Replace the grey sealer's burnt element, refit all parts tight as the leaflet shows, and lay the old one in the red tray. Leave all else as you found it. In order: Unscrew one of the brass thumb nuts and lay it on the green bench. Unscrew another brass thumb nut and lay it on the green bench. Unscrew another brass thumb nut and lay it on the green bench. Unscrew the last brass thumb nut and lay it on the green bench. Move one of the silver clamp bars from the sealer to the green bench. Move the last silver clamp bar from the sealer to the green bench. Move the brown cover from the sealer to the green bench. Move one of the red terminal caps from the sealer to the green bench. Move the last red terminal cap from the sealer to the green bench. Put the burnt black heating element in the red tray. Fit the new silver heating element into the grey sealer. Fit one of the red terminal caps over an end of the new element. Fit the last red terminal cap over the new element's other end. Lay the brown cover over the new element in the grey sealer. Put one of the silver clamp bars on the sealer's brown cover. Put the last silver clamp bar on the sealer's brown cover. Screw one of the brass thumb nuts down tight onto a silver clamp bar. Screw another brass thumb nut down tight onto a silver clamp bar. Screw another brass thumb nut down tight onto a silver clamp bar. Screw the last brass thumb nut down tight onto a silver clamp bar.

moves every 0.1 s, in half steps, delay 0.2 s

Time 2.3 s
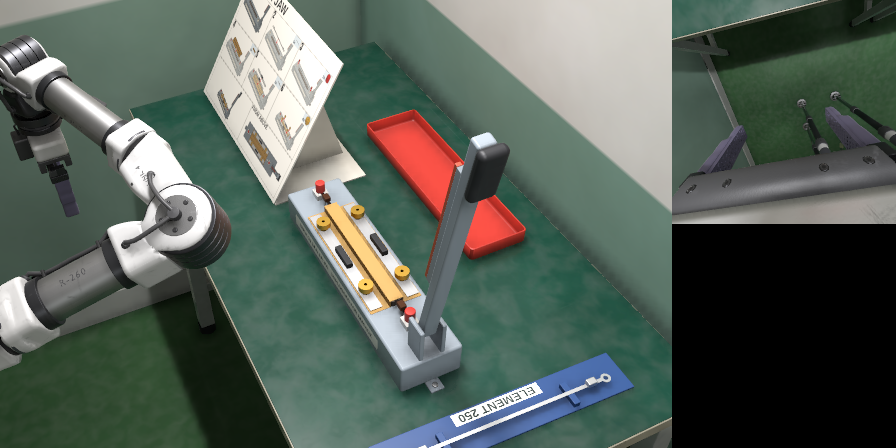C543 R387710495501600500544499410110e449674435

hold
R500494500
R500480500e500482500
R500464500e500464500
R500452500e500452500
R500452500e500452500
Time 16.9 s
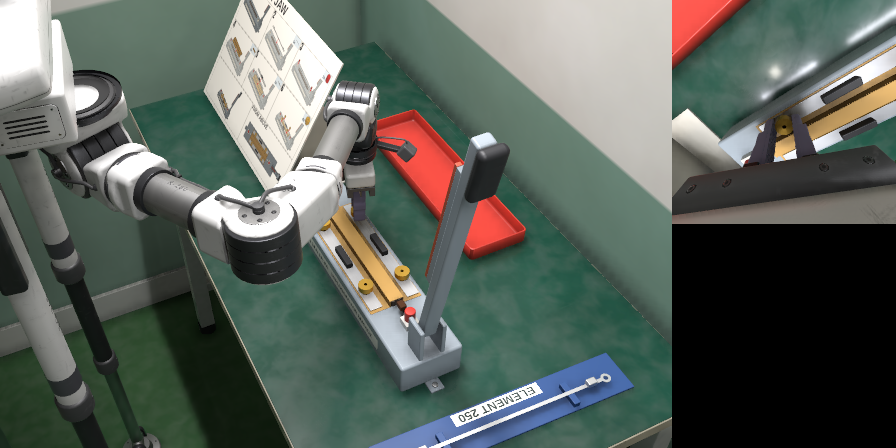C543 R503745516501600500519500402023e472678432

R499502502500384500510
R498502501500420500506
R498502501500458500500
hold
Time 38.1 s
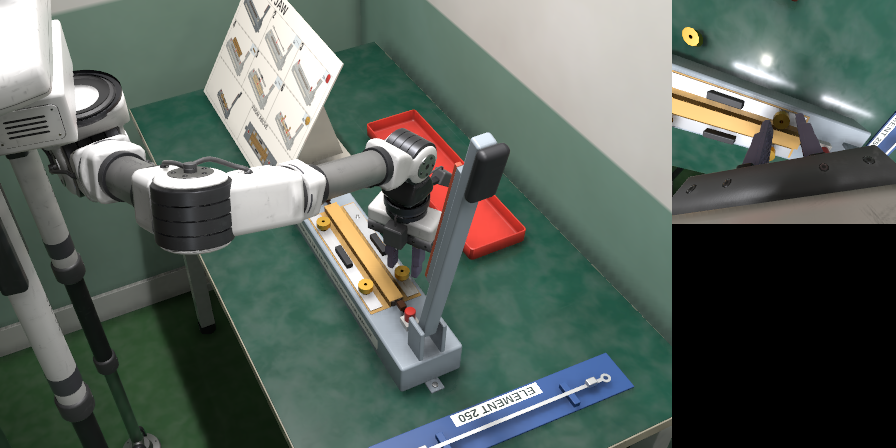C543 R520742478500600500585500447033e455656423

R496514501
hold
hold
hold
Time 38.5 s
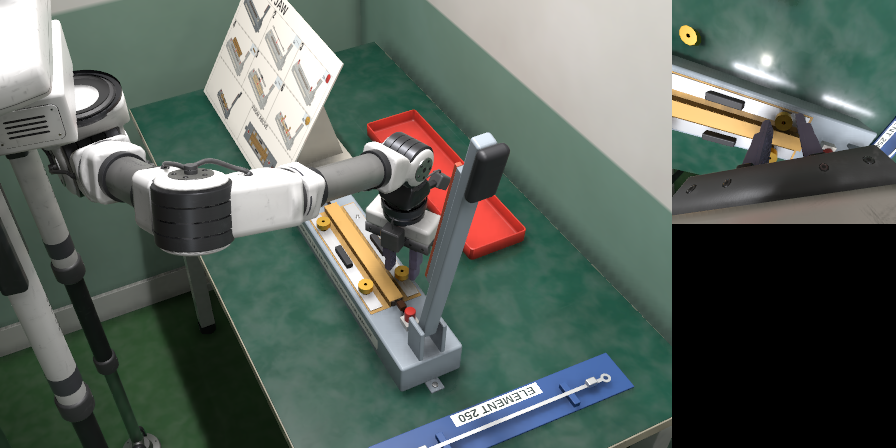C543 R519744478500600500584500445033e455657423

R500500500500500500484
hold
hold
hold
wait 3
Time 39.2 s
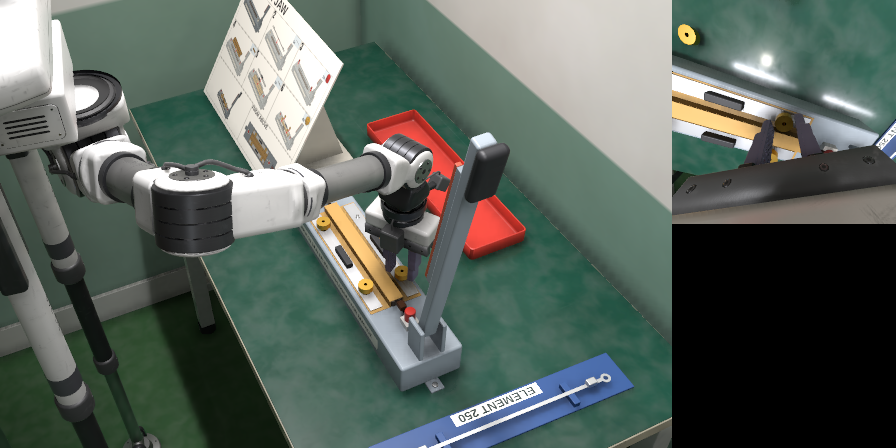C543 R519744478500600500584500445024e455657423

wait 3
R500500500500454500500
R500500500500408500500
R500500500500382500500
R498500501500380500500
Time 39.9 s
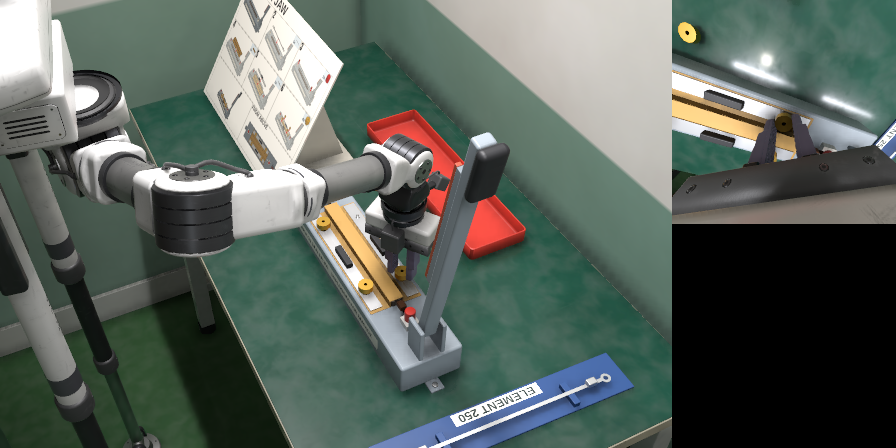C543 R520744478500600500589500454023e455658422

R498500501499380498500
R499500502499382498500e499528490
R498500501499382498500
R498500501500380500500
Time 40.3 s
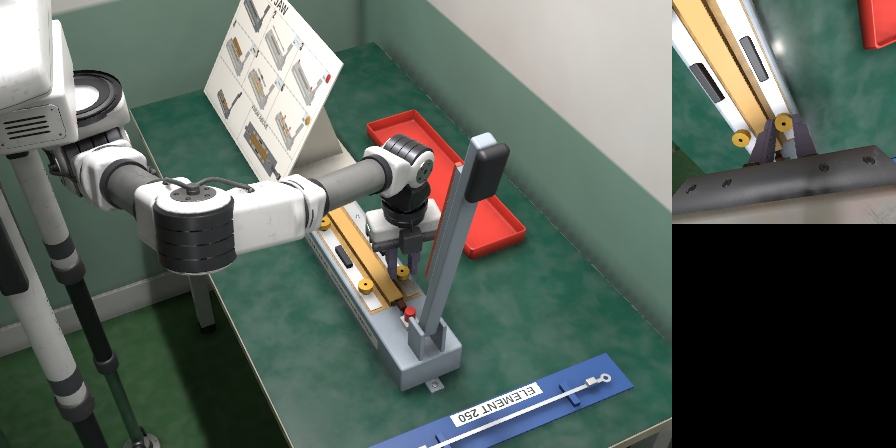C543 R520744478500600500594500535023e455662420

R498500501500380500500
R498500501500380500500
R498500501500380500500
R498500501500380500500
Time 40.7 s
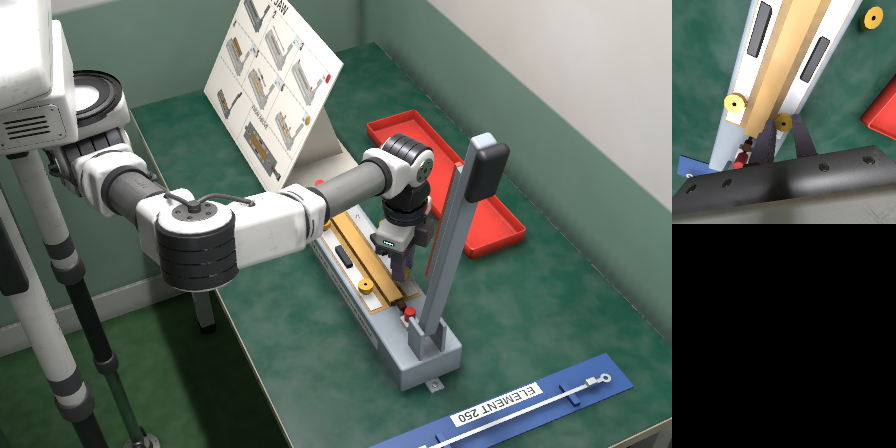C543 R520744478500600500537500593023e455667419

R498502501500382500500
R498502501500382500500
R498502501500380500500
R498502501500380500500
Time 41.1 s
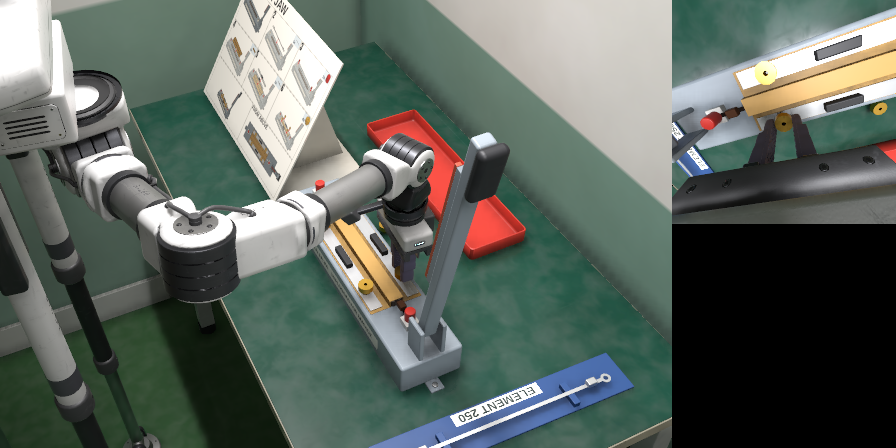C543 R520744478500600500456500590023e455671418

R498502501499380498500
R500502500499380498500
R500502500499380498500
R500502500499382498500e499518496
